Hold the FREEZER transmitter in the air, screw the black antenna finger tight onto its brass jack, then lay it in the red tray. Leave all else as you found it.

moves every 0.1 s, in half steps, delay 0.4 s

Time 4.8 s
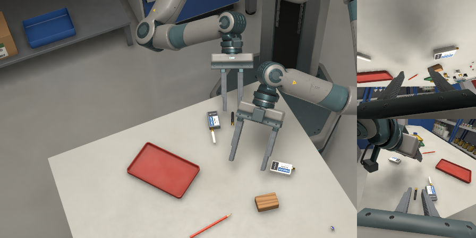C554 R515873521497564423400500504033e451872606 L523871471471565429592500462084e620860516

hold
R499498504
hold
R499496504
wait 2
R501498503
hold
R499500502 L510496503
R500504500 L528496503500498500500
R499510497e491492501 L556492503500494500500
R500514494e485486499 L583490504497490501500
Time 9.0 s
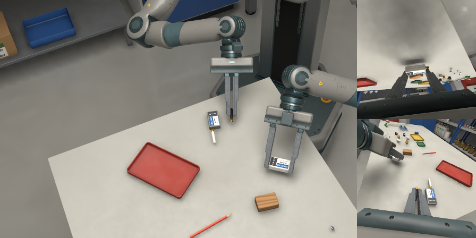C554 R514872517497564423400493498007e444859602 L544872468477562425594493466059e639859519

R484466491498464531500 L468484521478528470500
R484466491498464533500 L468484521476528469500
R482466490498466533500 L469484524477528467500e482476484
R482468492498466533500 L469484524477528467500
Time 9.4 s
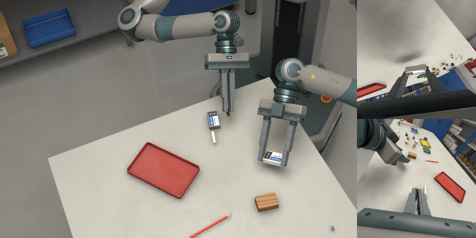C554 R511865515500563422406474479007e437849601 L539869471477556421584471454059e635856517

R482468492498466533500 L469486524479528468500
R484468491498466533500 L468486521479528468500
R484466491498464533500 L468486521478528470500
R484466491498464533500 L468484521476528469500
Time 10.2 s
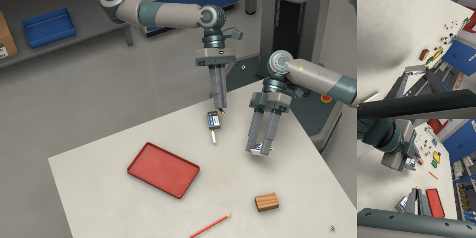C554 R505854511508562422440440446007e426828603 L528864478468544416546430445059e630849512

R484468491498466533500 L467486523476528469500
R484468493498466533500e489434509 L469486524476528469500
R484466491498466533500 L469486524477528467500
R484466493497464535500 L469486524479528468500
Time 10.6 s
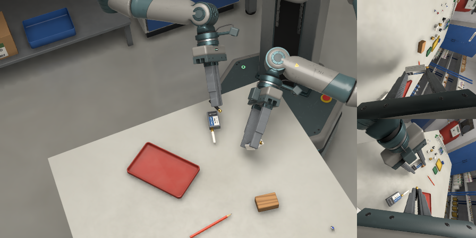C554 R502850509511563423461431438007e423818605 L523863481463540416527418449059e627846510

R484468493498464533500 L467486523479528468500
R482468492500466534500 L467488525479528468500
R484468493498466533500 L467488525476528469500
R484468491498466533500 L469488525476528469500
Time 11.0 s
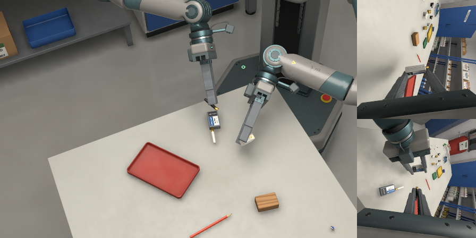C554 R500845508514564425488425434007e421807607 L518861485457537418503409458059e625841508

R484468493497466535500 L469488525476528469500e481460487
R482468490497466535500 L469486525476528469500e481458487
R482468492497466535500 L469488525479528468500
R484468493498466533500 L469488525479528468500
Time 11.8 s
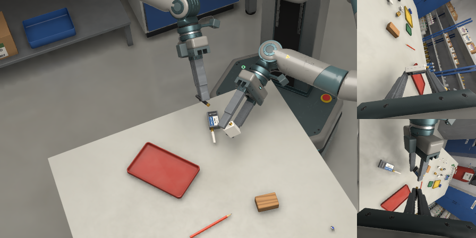C554 R494835504517568429543430443007e420790610 L507857492444534425460409488059e619829504

R515512492499484516500 L482494515485518480500
R521520494 L488492511490512486500
R518518497 L493496508494508492500
L496496505
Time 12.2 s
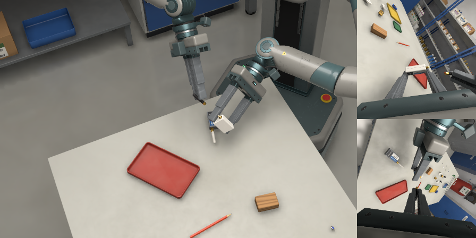C554 R492833502518571432564439453007e421785609 L502856496440535429445417506059e616823503

hold
hold
R501498503500498500500
hold
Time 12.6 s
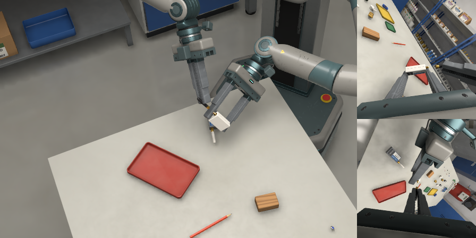C554 R495836501517571432567441455007e423786607 L500856497438536431440421513059e615821502

hold
hold
hold
hold
hold
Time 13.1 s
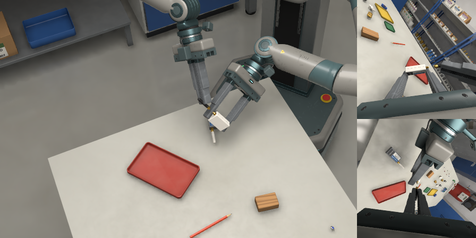C554 R495836501518571432568441456007e422786607 L500856497437536431440421513059e615821502

R506508500
R511516497e509506486
R514520496
R513516498499502502500
R509510499
R508506501
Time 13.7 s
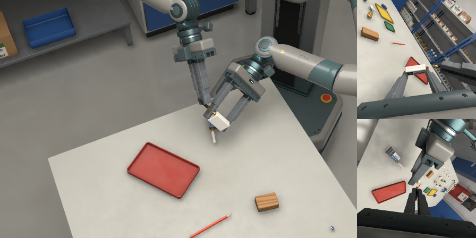C554 R496837501518571432568441456007e423787606 L500856497437536431440421513059e615821502

R506506500
R506506502501502498500
R504502501509512497500
R506500502518524495500
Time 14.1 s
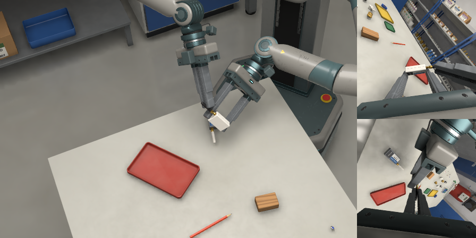C554 R497839500517571432568442455007e424787604 L500856497437536431440421513059e615821502

R504500499525532495500
R506500500527536494500
R504500501528538492500
R504500501530538493500
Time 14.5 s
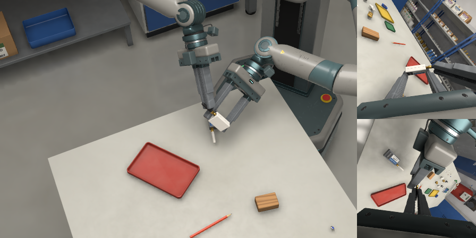C554 R498840500514574434564443449007e426786602 L500856497438536431440421513059e615821502

R502500501530538493500
R502500501530538493500
R504500501528540492500
R504500501528540492500
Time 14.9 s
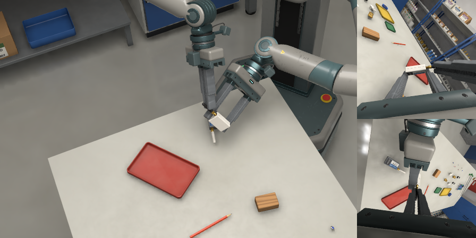C554 R498840500503585447547452426007e433781595 L500856497438536431440421512059e615821502

R504500501527538494500
R502500501527538494500
R502500501527538494500
R502500501528538492500
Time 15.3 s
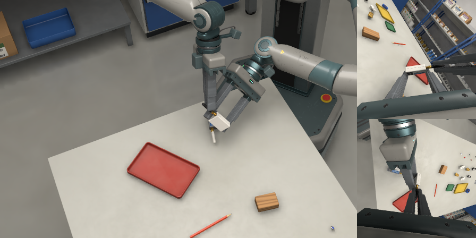C554 R498840500496592460530463412007e442778588 L500856497438536431440421512059e615821502

R502500501528538492500
R502500501528538492500
R502500501527540494500
R502500501527540494500
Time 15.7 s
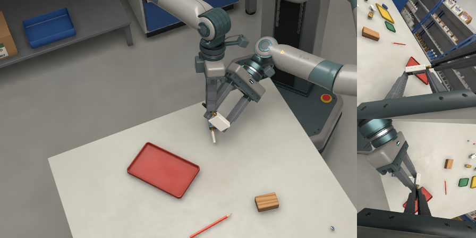C554 R498839499493597477509478403007e451776582 L500856497438536431440421512059e615821502

R502500501527540494500
R502498501525536494500
R497496501518526495500
R494492504 L498496506498500499500
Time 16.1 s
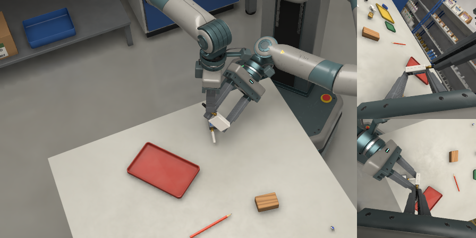C554 R498839499493600496486495401007e460777576 L500856497438536431440421512059e615821502

R494492504
hold
R497494503 L501500504
hold
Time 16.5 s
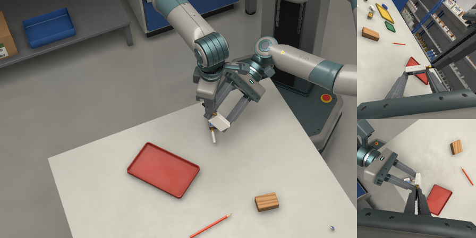C554 R498839499496600509470508405007e468779572 L500855497438536431440421513059e614820502

hold
R499496502500500500511
hold
R499496504
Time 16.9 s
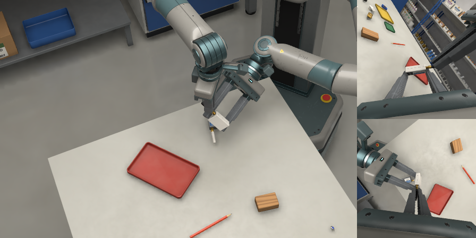C554 R498839499497600509470508405007e468779572 L500855497438536430440421513059e614820502

hold
R499500504496500492511
R499502504494502481500
R499506504489502469500
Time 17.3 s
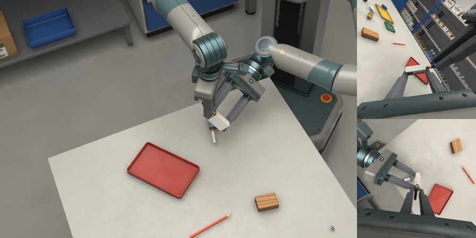C554 R498838499497600509470508405018e468779572 L500855497438536430440421513059e614821502

R501506504487504462500
R501504504486504460500
R501504503486504458500
R501502503486502458500
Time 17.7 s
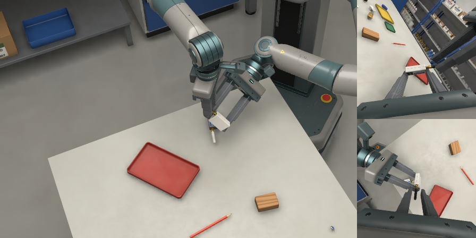C554 R498839499505600506470508405029e463780574 L500856497438536430440421513059e614821502

R501504503486502458500e436550536
R501502504486502460500
R501500504488504460500
R501500504487504462500
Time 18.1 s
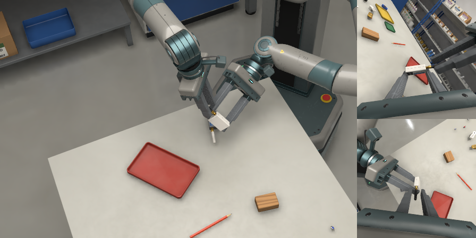C554 R498840499528596498469507405029e450787580 L500856497438536430440421513059e614821502

R499500502490504465500
R499500504492502474500
R499498502495502482500
R501498503511520487470
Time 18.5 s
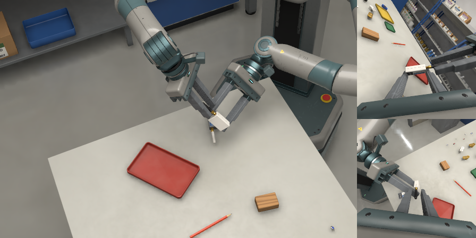C554 R498841499551585490470507405029e440795586 L500856497438536430440421513059e614821502

R501498503538556485500
R501498503564586483500
R499496502580606482500
R501498503586612482500
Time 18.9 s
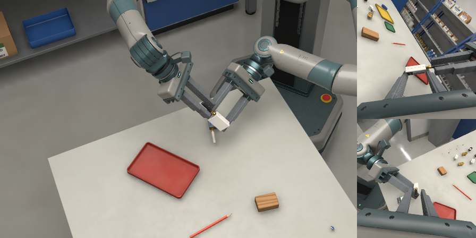C554 R498841499559580487467509406016e436801589 L500856497438536430440421513059e614821502

R501496503586614482500
R501498503586616482500
R499498502586616482500e503464503
R499498502586616482500
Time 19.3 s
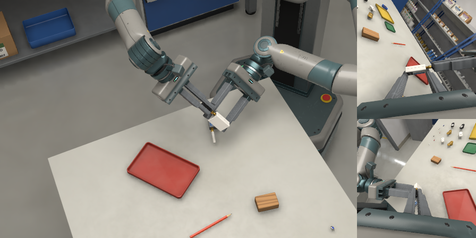C554 R498841499560579488429546447008e436798590 L500856497438536430440421513059e614821502

R499498502586616482500
R500496500586616482500
R499496502586614482500
R499498502586614482500
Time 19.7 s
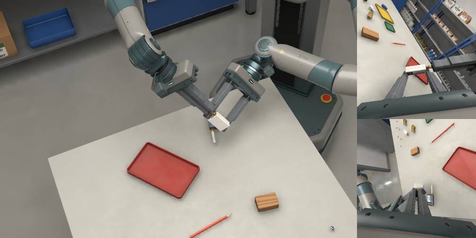C554 R498841499560579488425561526008e436792590 L500856497438536431440421513059e614821502

R499498502586614482500
R499498502587616480500
R499496502588616480500e520454496
R499496502588616482500
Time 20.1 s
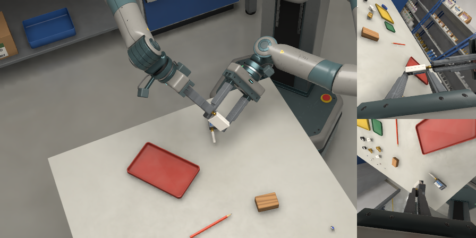C554 R498841499560579487471536589008e436786591 L500856497438536430440421513059e614821502

R500496500588614482500
R500498500572596486500
R499498502545560492500
hold
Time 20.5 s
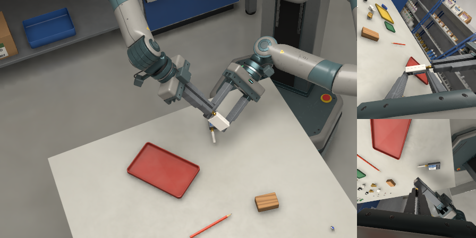C554 R498841499561578487543481588008e439778591 L500856497438536430440421513059e614821502

hold
hold
hold
R499498502470464507522
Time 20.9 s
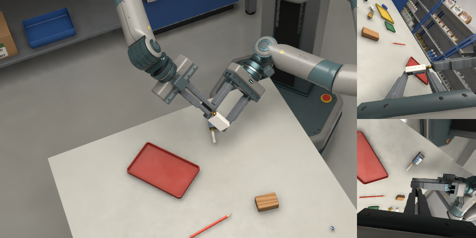C554 R498841499560579487567458561008e441773591 L500856497438536430440421513059e614821502

R499498502443428513500
R499498502421398516500
R501498503414388518500
R501498503413386520500
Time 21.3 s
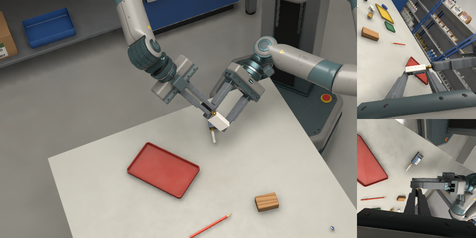C554 R498841499560579487566461564008e441773591 L500855497438536430440421513059e614821502

R501498503413386520500
R501498503413386520500
R499500502412386520500
R499498504412386518500
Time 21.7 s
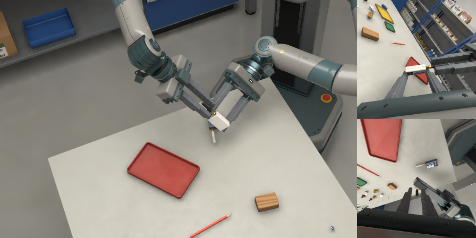C554 R498841499560579487516504599030e438780591 L500856497438536430440421513059e614821502

R499498504412386518500
R501498504413386520500
R501500503413386520500
R501498503412384520500
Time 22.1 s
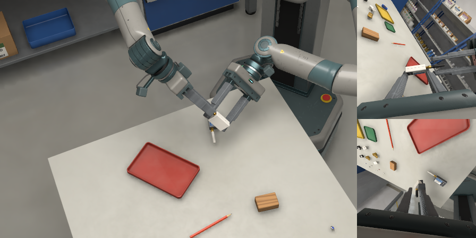C554 R498841499560579487446552566030e436788591 L500856497438536430440421513059e614821502

R501498503412384520500e502534492
R501498503412386520500
R501498503413386520500
R501498503413386520500
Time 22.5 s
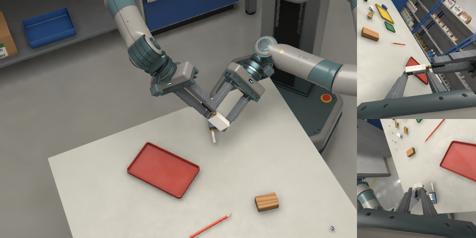C554 R498841499560579487420560500030e435794590 L500856497438536430440421513059e614821502

R502498501413384520500
R499498502413384520500
R501498503414384518500
R499498504414386518500
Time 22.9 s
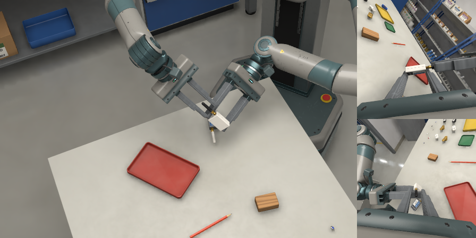C554 R498841499560579487441532426030e435799590 L500856497438536430440421513059e614820502

R501500503423398517470
R501498503468458507500
R501498503521528494500
R501498503561582486500e501476498 Le498502499
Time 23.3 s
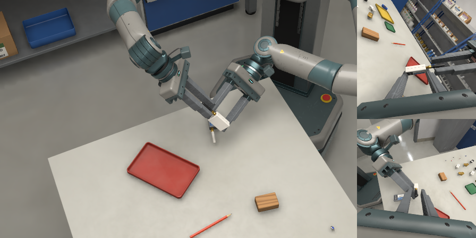C554 R498841499560579487501483401030e436804589 L500856497438536430440421513059e614820502

R501498503580606482500
R501498503586614482500
R501496503587614480500
R499496502586614482500
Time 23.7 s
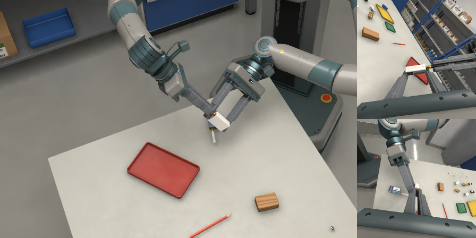C554 R498841499560579487503482402007e436805589 L500856497438536430440421513059e614820502

R499498502586616482500
R500498500586616482500
R500498500586616482500
R500498500586616482500
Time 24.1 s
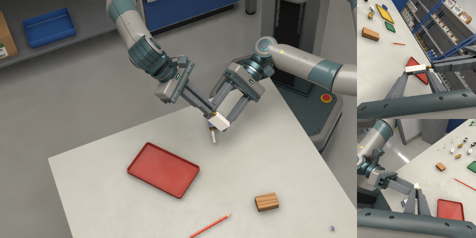C554 R498841499560579488444531423007e436799589 L500856497438536430440421513059e614820502

R500498500586616482500e503466503
R500498500586616482500
R500498500586616482500
R499498502586616482500
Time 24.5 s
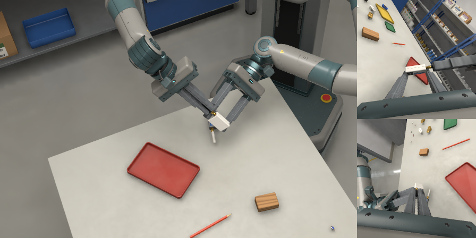C554 R498841499560579488420560495007e436795590 L500856497438536430440421513059e614820502

R499498502586616482500
R499498502586616482500
R499498502588616482500e516458497
R500498500588616482500
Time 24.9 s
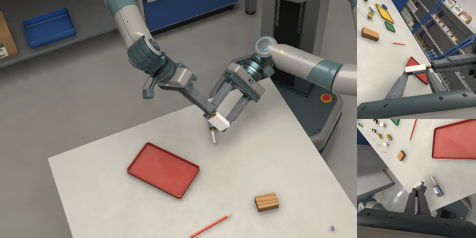C554 R498841499561578488450550571007e436789590 L500856497438536430440421513059e614820502

R500498500588614482500
R499498502588614482500
R499498502581608484500
R499498502558578490500
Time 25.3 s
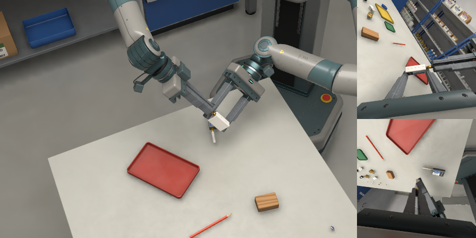C554 R498841499561578487513506599007e437782591 L500856497438536430440421513059e614820502

hold
R499500502513516498500
hold
hold
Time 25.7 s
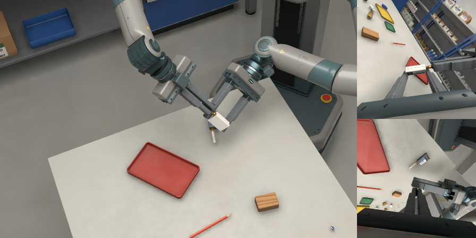C554 R498841499561578487564462567007e440775591 L500855497438536430440421513059e614820502

hold
R499498504470464507523
R499498502443428513500
R499498502422400519500
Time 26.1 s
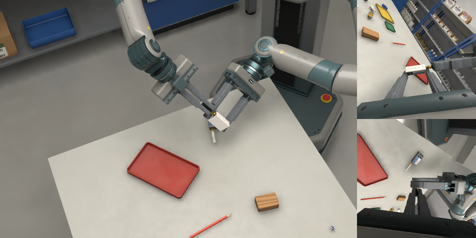C554 R498841499561578487568458560007e440774591 L500856497438536430440421512059e614820502

R501498503415390521500
R501498503413386520500
R501498504413386520500
R501498504413386520500e494544494
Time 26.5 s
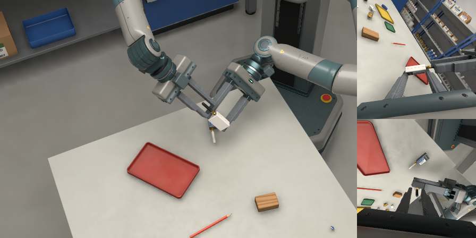C554 R498841499560579487539485591030e439778591 L500856497438536430440421513059e614820502

R499498502412386520500
R501498503412384520500
R501498503414384518500
R501498503414386518500
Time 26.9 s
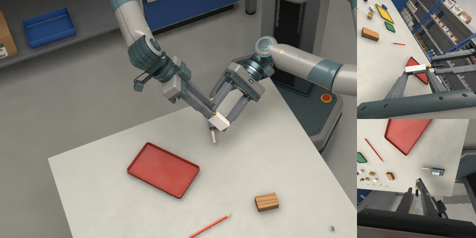C554 R498841499560579487483529594030e437785591 L500856497438536430440421513059e614820502

R501500503414386518500
R501498503412386520500e502532492
R501498504412386520500
R501498503412386520500
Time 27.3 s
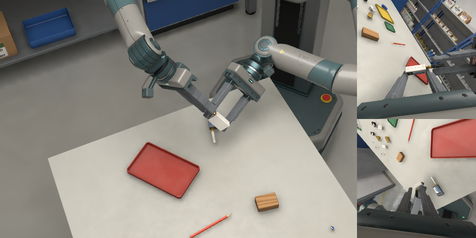C554 R498841499560579488427561530030e436792590 L500856497438536430440421513059e614820502

R501498503413384520500
R501498503413384520500
R501498503413384520500
R499498502414386518500
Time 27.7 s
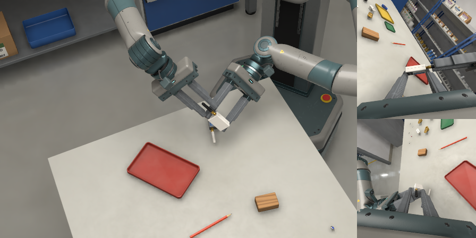C554 R498841499560579487424551460030e435797590 L500856497438536430440421513059e614821502

R499498504414386518500
R499498502412386518500
R501498503420396518470
R501498503468458508500e506508494
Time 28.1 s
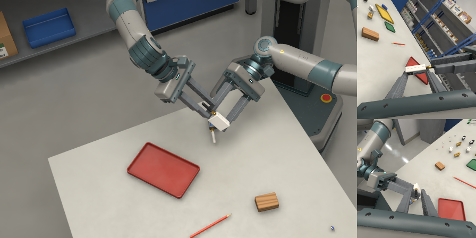C554 R498841499559579487476502403030e436802589 L500856497438536430440421513059e614821502

R501498503522528497500
R501498503563582487500
R501498503580606482500
R501498503584614481500e500474500
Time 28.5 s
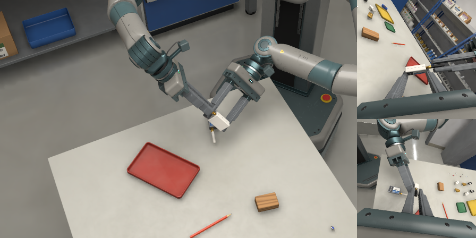C554 R498841499560579487523467408008e436806589 L500856497438536430440421513059e614821502

R499498502587616480500
R501498503587616480500
R499496502587616480500
R499498502586614482500e501470503
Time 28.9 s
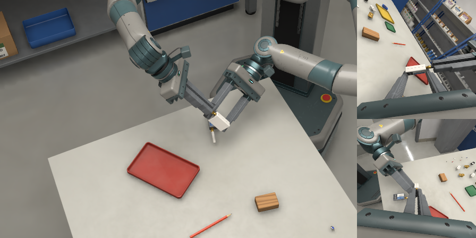C554 R498841499559579487471506404008e436803589 L500856497438536430440421512059e614821502

R500498500586614482500
R500498500586616482500
R502498501586616482500
R500498500586616482500
